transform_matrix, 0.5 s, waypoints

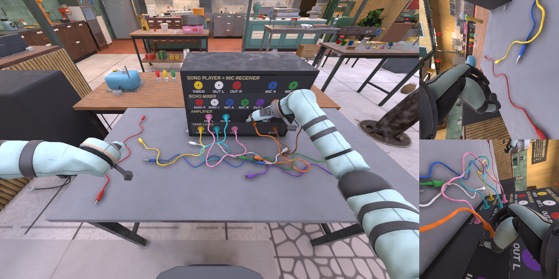R 672 -195 123, 50 4 -87, 1 100 6, 2, tips 14 28 90, 16 48 92, 6 38 53. L 474 333 118, 6 52 -85, -100 4 -5, 14, tips 14 -21 90, 14 -58 92, 6 -36 63. Base. Head 0 35. Camera 176 0 520, 70 0 -71, 0 -100 0
right matrix: -0.867 0.006 0.499 0.672 0.033 0.998 0.045 -0.195 -0.498 0.055 -0.865 0.123; gripper: 0.002; thumb: 0.014 0.028 0.090; index: 0.016 0.048 0.092; middle: 0.006 0.038 0.053
left matrix: -0.005 -0.998 0.063 0.474 -0.851 0.038 0.525 0.333 -0.526 -0.051 -0.849 0.118; gripper: 0.014; thumb: 0.014 -0.021 0.090; index: 0.014 -0.058 0.092; middle: 0.006 -0.036 0.063
base: 0.000 0.000 0.000
head: 0.000 0.609

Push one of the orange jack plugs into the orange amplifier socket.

right matrix: -0.898 0.008 0.440 0.676 0.031 0.999 0.045 -0.195 -0.439 0.054 -0.897 0.120; gripper: 0.000; thumb: 0.017 0.046 0.081; index: 0.020 0.030 0.078
left matrix: -0.005 -0.998 0.064 0.475 -0.851 0.038 0.524 0.333 -0.526 -0.052 -0.849 0.117
head: -0.002 0.608
